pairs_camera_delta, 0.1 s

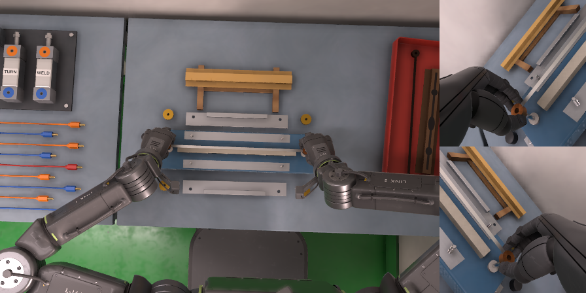R 214 11 1159, 0 10 100, -23 -97 9, 12, tips 12 27 104, 20 51 106, 5 51 105, -9 35 47, -18 35 43. L -130 -1 1160, 1 10 100, -29 95 -9, 12, tips 13 -27 105, 21 -51 106, 6 -52 105, -9 -36 47, -18 -35 43. Base. Camera 1240, 0 -11 -99

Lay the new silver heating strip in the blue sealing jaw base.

R: position x=+0 y=+3 z=+3 rotation rx=-0.4 ry=+0.1 rz=+0.0 grip=-12 thumb thumb_x=+2 thumb_y=+12 thumb_z=-3 index index_x=-1 index_y=-7 index_z=-2 middle middle_x=+1 middle_y=-5 middle_z=-2 ring ring_x=+0 ring_y=+0 ring_z=+0 little little_x=+1 little_y=-1 little_z=+1 | L: position x=+0 y=+3 z=+3 rotation rx=-0.6 ry=-0.2 rz=+0.0 grip=-12 thumb thumb_x=+2 thumb_y=-13 thumb_z=-4 index index_x=-2 index_y=+8 index_z=-2 middle middle_x=-1 middle_y=+5 middle_z=-2 ring ring_x=+0 ring_y=+1 ring_z=+0 little little_x=+0 little_y=+0 little_z=+0 | base forward=+0 left=+0 turn_left=+0.0
